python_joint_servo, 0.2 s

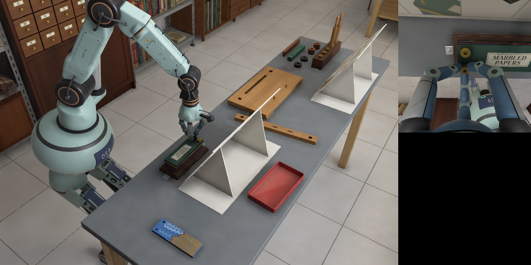R joints -9 14 115 -3 40 146, 403 67 75, 1 0 -100, -71 -71 0, 12, tips 0 -14 146, 13 6 146, -12 7 146. Torso joints 195. Base. Camera 812 -952 1004, -27 72 -64, 94 34 -1
arm.servo_j([-0.160, 0.249, 2.004, -0.046, 0.703, 2.549])
arm.gripper.move(0.012)
arm.move_thumb(0.000, -0.014, 0.146)
arm.move_index(0.013, 0.006, 0.146)
arm.move_middle(-0.012, 0.007, 0.146)
torso.move(0.195)
base.move(0.000, 0.000, 0.000)

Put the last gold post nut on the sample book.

arm.servo_j([-0.162, 0.250, 2.002, -0.050, 0.705, 2.921])
arm.gripper.move(0.000)
arm.move_thumb(0.001, -0.007, 0.143)
arm.move_index(0.000, 0.000, 0.139)
arm.move_middle(-0.002, 0.001, 0.141)
